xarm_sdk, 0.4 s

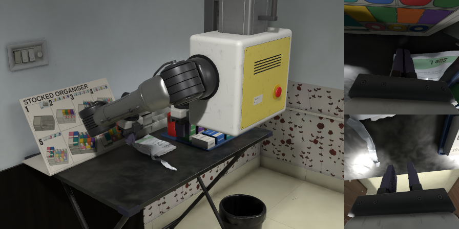R 299 -82 866, -1 0 -100, 3 -100 0, 26. L 541 -24 785, 12 -1 -99, -12 -99 0, 2. Base. Camera -679 1087 1467, 63 -71 -33, -75 -66 -1
right.set_servo_cartesian([299.0, -82.3, 866.0, -179.7, 0.5, 1.8])
right.set_gripper_position(232)
left.set_servo_cartesian([541.2, -24.1, 784.8, -179.9, -7.0, -6.9])
left.set_gripper_position(17)
base.move(0.0, 0.0, 0.0)

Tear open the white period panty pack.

right.set_servo_cartesian([338.7, -166.0, 898.5, -179.9, 0.0, 10.3])
left.set_servo_cartesian([553.8, 19.0, 811.4, -179.6, -15.7, -2.1])
left.set_gripper_position(31)
